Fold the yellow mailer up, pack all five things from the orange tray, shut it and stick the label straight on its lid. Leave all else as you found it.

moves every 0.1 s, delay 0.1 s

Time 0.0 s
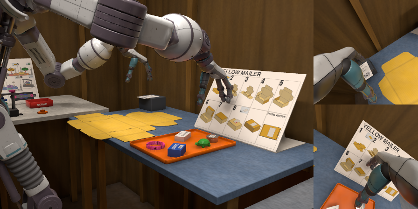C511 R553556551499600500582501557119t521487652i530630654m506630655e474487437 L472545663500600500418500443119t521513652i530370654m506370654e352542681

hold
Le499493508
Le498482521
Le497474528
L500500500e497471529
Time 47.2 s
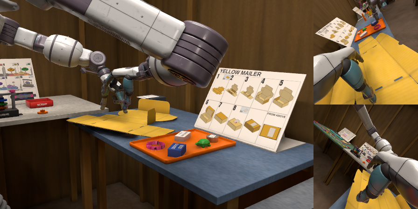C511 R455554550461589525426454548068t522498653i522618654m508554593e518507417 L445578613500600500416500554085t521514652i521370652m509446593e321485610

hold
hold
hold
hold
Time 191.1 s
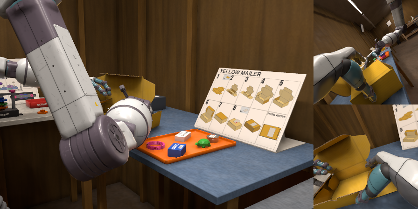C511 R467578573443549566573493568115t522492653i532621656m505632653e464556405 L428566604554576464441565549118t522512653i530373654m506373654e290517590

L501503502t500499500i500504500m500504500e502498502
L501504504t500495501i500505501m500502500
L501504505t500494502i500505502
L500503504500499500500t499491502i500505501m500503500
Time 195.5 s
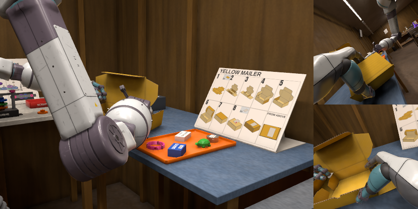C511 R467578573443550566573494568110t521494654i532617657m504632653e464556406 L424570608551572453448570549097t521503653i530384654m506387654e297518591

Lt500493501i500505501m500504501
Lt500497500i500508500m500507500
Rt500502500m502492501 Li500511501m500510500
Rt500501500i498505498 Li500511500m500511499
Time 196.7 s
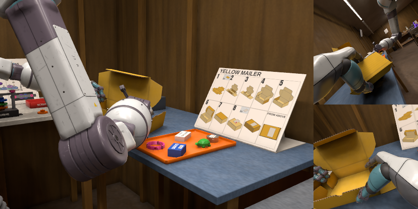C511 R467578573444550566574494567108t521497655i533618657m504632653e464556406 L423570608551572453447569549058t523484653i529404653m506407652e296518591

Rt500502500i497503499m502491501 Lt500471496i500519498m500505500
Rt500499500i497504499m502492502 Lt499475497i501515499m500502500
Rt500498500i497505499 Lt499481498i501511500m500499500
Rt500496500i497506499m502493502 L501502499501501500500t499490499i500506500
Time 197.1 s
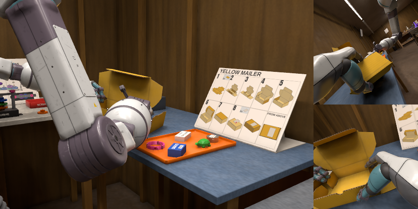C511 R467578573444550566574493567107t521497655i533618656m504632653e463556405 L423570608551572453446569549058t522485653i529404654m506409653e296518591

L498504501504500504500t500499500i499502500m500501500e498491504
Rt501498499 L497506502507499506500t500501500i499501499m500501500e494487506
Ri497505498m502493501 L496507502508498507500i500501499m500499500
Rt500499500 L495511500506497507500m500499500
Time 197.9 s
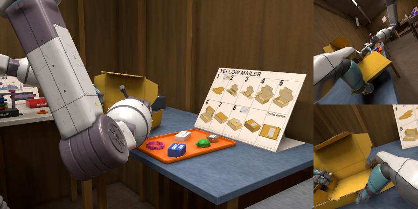C511 R467578573443549566573494568116t521491653i532622656m504632653e464556406 L420577610541585467434553554064t523489653i529401653m506406653e290512593

L486503507t499511500i501486501m500484501
L488501506t499510500i500488501m500485501
Ri497504499 Lt500508500i500492500m500489500
Rt500498499i497506498m502495501 Lt500504500m500493500
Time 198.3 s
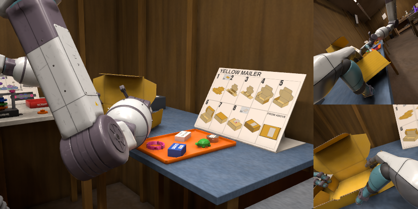C511 R467578573443550565573494568114t521492653i533621656m504632653e464556406 L415578612541586468433552553091t522500653i530386654m506389654e287511592

Lt500501500
Lt500499500i500499500
Rt500500501i497504499m501493501
Rt500502501 Lt500499500
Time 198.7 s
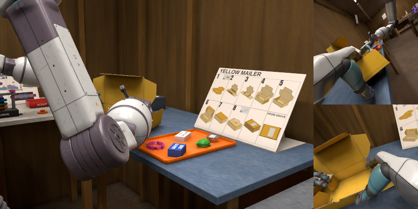C511 R467578573443550566573494568117t521490652i533622655m504633653e464556406 L415578613541586468433552553100t521503653i530382654m506382654e287511592

hold
L500500500
hold
hold
R500505500 L500500501
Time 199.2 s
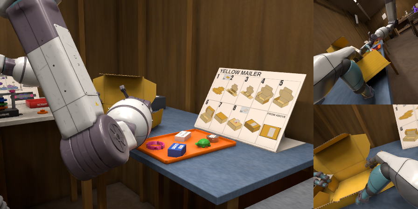C511 R467578573443549566573494568115t521491653i533622656m504632653e464556406 L415578613541586468433552553100t521502653i530382654m506382654e287511592

R500507500t500502500i497503499
R501507501t500506502i497500500m502491502
R502506502
R502506503
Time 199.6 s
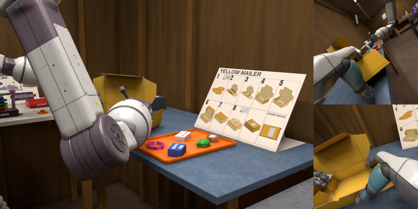C511 R467579573443549566573493568112t521494654i534621656m505631653e465556406 L414578613541586468433552553100t521502653i530382654m506382654e287511592

R502506504
hold
hold
hold
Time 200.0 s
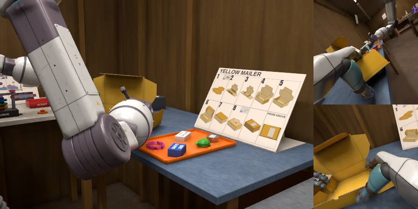C511 R468579574444549566573492568108t521495654i534618657m505630654e465556406 L414578613541586468433552553100t521502653i530382654m506382654e287511592

L502496490e494496501
L504492481e491494500
L507490484499501500500
L509490492498503498500
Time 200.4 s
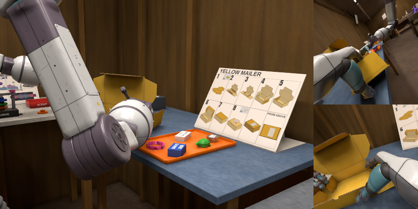C511 R468579574444549566573492568108t521495654i534618657m505630654e465556406 L415576608541586468433552553100t521502653i530382654m506382654e285510593

L510491496498503497500
L510491498497501497500
L510490497497500497500
L510491497497500496500
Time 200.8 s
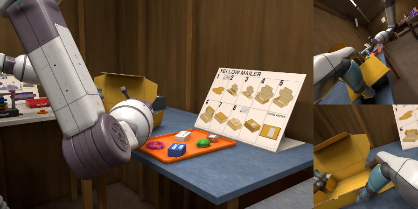C511 R468579574444549566573492568108t521496654i534618657m505630654e465555406 L419571606543583465436555554100t521503653i530382654m506382654e288511593

L512493497497500496500
L512495497496500496500
L512496496496500496500t500499501
L510498497497500497500
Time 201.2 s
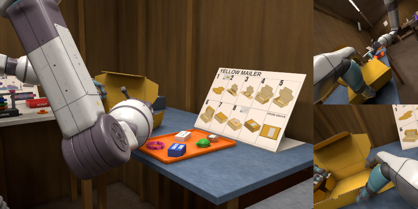C511 R468579574444549566573493568108t521496654i533618657m505630654e465556406 L424567603548578460440562550101t522504653i530382654m506382654e291514592

L508500498498500497500e506503500
Rt500502500 L507501498t499497500
Rt500503500i497502499 L505502499499500499500t499496500
Rt500504501
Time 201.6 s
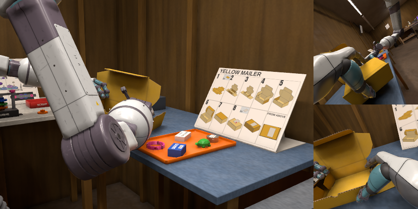C511 R468579574444549566573493567107t521497655i533618657m505630654e465556406 L427567602550576458442565549102t522504653i530382654m506382654e293515592

Rt500504501i497501500m501492501 L501501500
Rt500505501i497501500 Li500503500m500502500
Rt501506501i497500500 Lt500499500i500506500m500505500
Rt501507501i497499500m501491501 Li500506500m500505500
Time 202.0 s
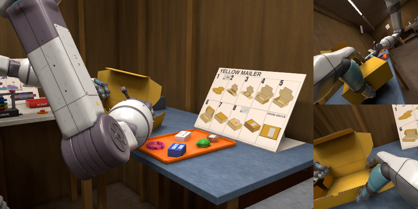C511 R468579574444549566573493568106t521498655i532618657m505630654e465556407 L428567602550576458442565549100t522503653i530382654m506382654e293515592

Rt500507501i497499500 Li500506500m500505500
Rt500507501i497499500 Lt499494501i500502500m500501500
Rt500508501i497498500m501490501 Lt500482502i500509501m500503500
Rt500508501 Lt500468501i500516500m500507499
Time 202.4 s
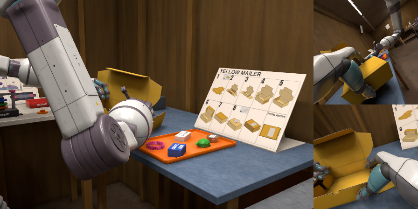C511 R468579574444549566574493567101t522501655i532616657m505629654e465556407 L428567602550576458442565549094t522503653i530389654m506388654e293515592

Rt500508501i498499500 Lt501460498i500522499m500511499
Rt500507501i498499500
Rm501491501 Lt500474495i500516497m500512499
L502502499t500483496i500514498m500511499
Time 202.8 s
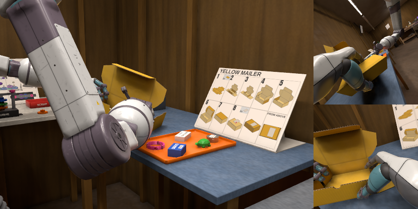C511 R468580574443550566573494568096t522504656i532614657m505628654e465555407 L427567603550576458442565549058t523480654i529404654m506398653e293515592

L499505501t499492498i500508499m500506500
L496509502t499498500i500502501m500500501
L497507502t499501500i500500501m500496501
Lt500503500i501499501
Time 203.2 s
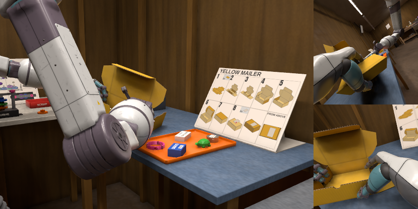C511 R468580574443550566573494568095t522505656i532614657m504627654e465555407 L427569603550576458442565548051t522479653i529407654m506406653e293516591

Lt500503500i501500500m500497500
hold
Lt500499500i500501500m500501500
Li499500500
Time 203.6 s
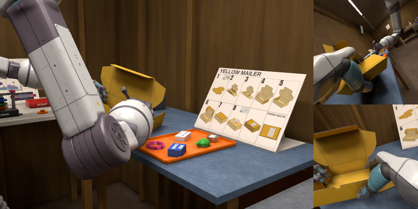C511 R468580574443550566573494568095t521505656i532613657m504627654e465556407 L426569603551575458442566548058t522482653i530404654m506402654e293516591

Lt500499500m500501500
Li500499500m500499500
Lt500501500i500499500m500498500
Lt500503500i500497500m500496500
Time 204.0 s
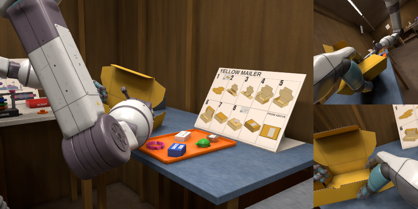C511 R468580574443550566573494568095t521505656i532613657m504627654e465556407 L426569603550575458442566548058t522482653i529403654m506403654e293516591

Lt500504500i500496500m500497500
Lt500504500
Lt500502500
L499501501i500501500
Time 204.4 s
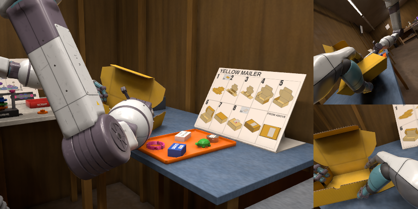C511 R468580574443550566573494568095t521505656i532613657m504627654e465556407 L426569603550576458442566549065t522485653i529399654m506400654e293516591

L498503502i500501500
L497505504
L498504503
hold
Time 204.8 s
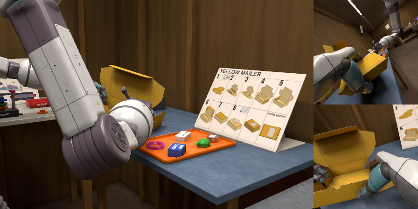C511 R468580574443550566573494568095t521505656i532613658m504627654e465556407 L425571604550576458442566549065t522486653i529400654m506400654e293517591

hold
L499501499501499501500t500503500i500497500m500497500
L499501498t500501500i501498500m500498500
L498503498502499502500t500504500i501494500m500495500
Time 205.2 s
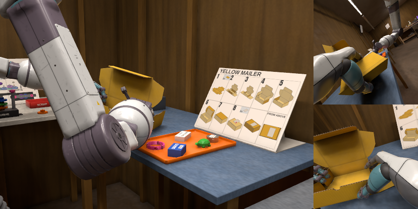C511 R468580574443550566573494568095t521505656i532613658m504627654e465556407 L425571604550576459441565549069t522487653i529398654m506398654e292516591

L497505499503499503500t500501500i501498500m500498500
L496507501504499504500t500504500i500496500m500496500
L494508501504498505500t500501501i500499501m500499501
L491509503504498506500t500504501i500496501m500496501
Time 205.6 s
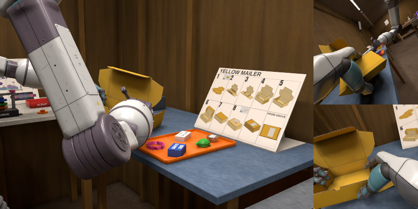C511 R468580574443550566573494568095t521505656i532612658m504627654e465556407 L423574604546581464437558551076t521490653i530393655m506394654e289514591

L487508505504498506500t500506500i500493500m500494500e489489503
L483505507t500509500i500488499m500491500e487491502
L480502509t500510500i500486499m500490500e486494499
L482498507499502499500t500507500i500489499e490496499
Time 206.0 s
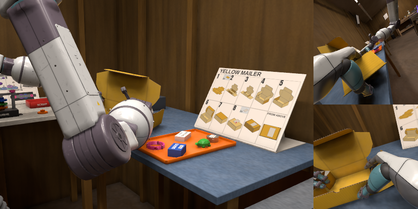C511 R468580574443550566573493568094t521505656i532612658m504627654e465556407 L416576607542585468433553551095t521499654i530381654m506386654e284511592

L486492506499503499500e495495500
L492495503499503499500e498497500
Li500501500
Li500503501
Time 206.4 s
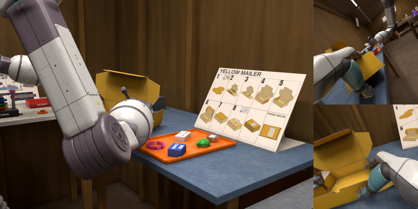C511 R468580574443550566573494568094t520505656i532612658m504627654e465556407 L412574608543584466435555553103t521502653i530375654m506382654e283510592

Li500504501
L500498500i500504501
L497488501499501499500i500504500
L494476502498502498500t500499500i500501500m500502500
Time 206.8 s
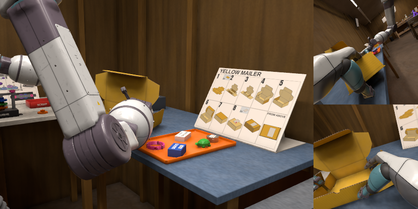C511 R468580574443550566573494568094t521505656i532612658m504627654e465556407 L411572608543583465436556553100t521502653i530380655m506382654e282509592

L493471503498502497500t500496500i500502500
L492473505498501498500t500487501i500507501m500505500
L487482508t500500499i500502500m500501500e490489501
L482490511t500500499i500503500m500504500e490490501
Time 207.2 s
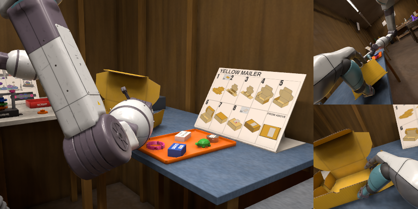C511 R468580574443550566573494568094t521505656i532612658m504627654e466556407 L407561610545581462438558553088t521494654i530385655m506386654e278505592

L481500511t500500499i500504499m500506500e491494499
L485508509500500501500t500493500i500509500m500509500
L490512507t500490500i500510500m500511500
L494514505t500489500i500511500m500511500
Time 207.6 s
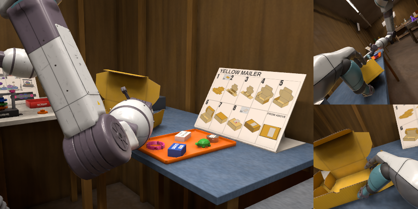C511 R468580574443550566573494568094t521505656i532612658m504627654e466556407 L401563614544582463438558553078t521491653i529392655m506394655e275504592

L499512502t500488500i500511500m500511500
L503507500t500489500i500511500m500511500
Lt500490500i500511500m500505500
Lt500493500i500505500m500505500
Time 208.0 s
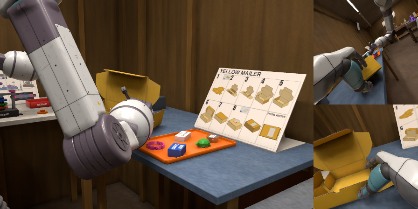C511 R468580574443550566573494568094t521505656i532612658m504627654e466556407 L401566614544581462438558553051t522478653i529406655m506407655e277506591

Lt500498500i500505500m500503500
Lt500498500
L501501500t500495499i500505499m500502499
L503501500t500501500i501500500m500501500
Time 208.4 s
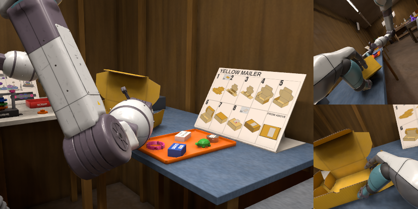C511 R468580574443550566573494568094t521505656i532612658m504627654e466556407 L401566614544582463438558553043t522474653i529411654m506410654e277506591

L508502499t500501500i501500500
L512505498t500501501
L510510498
L506513499
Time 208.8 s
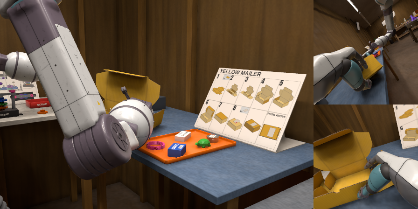C511 R468580574443550566573494568094t521505656i532612658m504627654e466556407 L405568614544582462438558553043t522474653i530411654m506411654e280508592

L504514499500501499500m500499500e508505501
R500503500 L506512498499502498500
R501504500 L511505497497501497500
R501505500 L516501494496500496500
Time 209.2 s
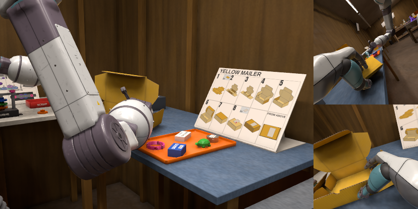C511 R468580574443550566573493568094t520505656i532611658m504627654e465556407 L407573613545580461440560553042t522474654i530411654m506410654e283510592

L518500492497499497500
L520500491500498499500
L520499491504495502500
L518499491507493505500e492491502
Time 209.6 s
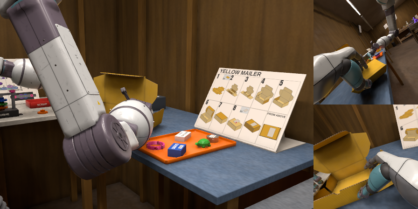C511 R468580574443550566573493568093t521505656i533611658m505627654e466555407 L414572609549578460441563550043t522474654i530411654m506410654e287514591

L514500492508493507500e491487504
L511499494508494507500e492486505
L510501493508494507500
L510501494508493507500t500497499m499500501
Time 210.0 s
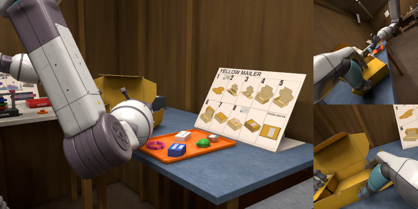C511 R468580574443550566573493568093t520506656i533611658m505628654e466555407 L420572607544586474430551551046t521477654i530411654m506411654e284509592

L511502493507493508500t500495499i499499500
R499504501 L511504494506494508500t500493499
L512507493506494508500t500493499m500499501
L511509493506494507500t501489498i500502500m500501500
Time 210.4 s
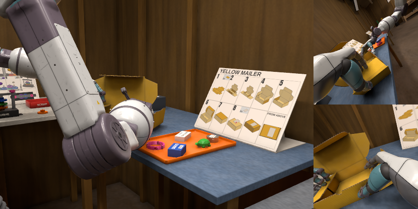C511 R468580574444550566573493568093t520507656i533611658m504630653e466555407 L423571605535593487420537547049t521481654i530413653m505411654e282502595

L508510495t501481497i500506500m501503499
Lt502472495i500510499m501506498
Lt503464493i499513498m501508498
Lt503466493m500505499
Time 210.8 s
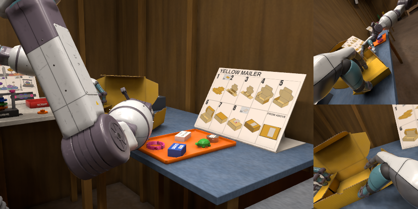C511 R468580574444550566573493568093t520508656i533611658m504630653e465556407 L424571604534594490418534545044t520480653i530414653m506417653e282501596

Lt503471494i500511498m500501500
Rt501501500i497503500 Lt503478496i500510498m500498500
Rt501496499i497507498m502491501 L504508498501500502500t503485498i500509499m500500501
Rt501492499i497509498m502493502 Lt502491499i500506499m500500501
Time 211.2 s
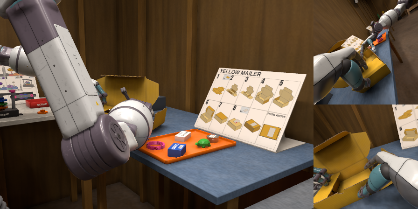C511 R468580574444550566573493568093t520507656i533611658m504630653e465556407 L424572604533594491418534545032t520469652i530415653m506417652e282501596

L499505499500500499500t502493499i500504500m500499501
Rt500494499i497509497 L494503500498500496500t502498500i501500500m500496501
Rt500498500i497508498 L496502500497501495500t502504501i500496501m500493501e493506494
Rt500501500m502493501 L503502499497501495500t501505501i500496500
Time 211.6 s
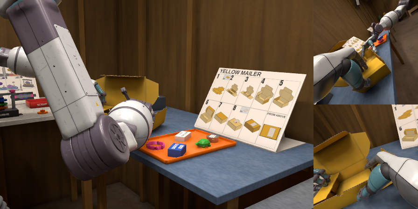C511 R468580574444550566574493567102t521499655i533612658m504630654e465556406 L423572604538592488419539544035t521469653i530413654m506414654e280502594

Rt500503500i497507498m502492501 L508502497498500496500t501506501i500496501
Rt500504500i497506498 L510503496499498498500t500504500i500498500
Rt500503500i497505498m502491501 L510502496500498499500t500501500
Rt500503500 L509504495502498500500t499498500
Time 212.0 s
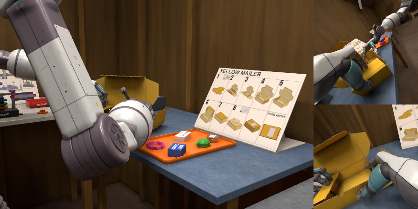C511 R468580574444550566574493567099t521502655i533612658m504630653e465556407 L426572602541590487420543542049t522480654i530410655m506410654e281505594

L508504496503497503500t499495500
L506504496504497507500t500493499i500502500m500501500
L504504497503498507500t501485498i500507499m500503499
Rt501497500i497509498m502493502 Lt502477497i500512498m500506499
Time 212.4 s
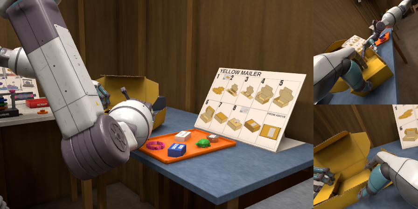C511 R468580574444550566573493568097t521503655i533611658m504630653e465556407 L428573601535593493416535541049t521481654i530410655m506411654e283501596

Rt501496499i497510497m502494501 Lt502473495i500515497m500507498
Lt502477496i500512497m500504499
Rt500499500i497508498m502492501 L502501500t500489498i500507499m500504500
Rt500501500i497506498 Lt499495500i500503500m500502501
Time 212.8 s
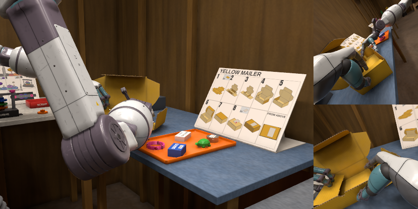C511 R468580574444550566573493568103t521499654i533613658m504631653e465556407 L428574601534594494415534541027t523466652i530419653m506417653e283501597

Rt500502501m502491501 Lt498498500i500501501m500500501
Rt500503501i497505499 Lt498499500i500499501
Rt500504501m502490502 Lt498499499i500499500
L501502498501498502500t499499500
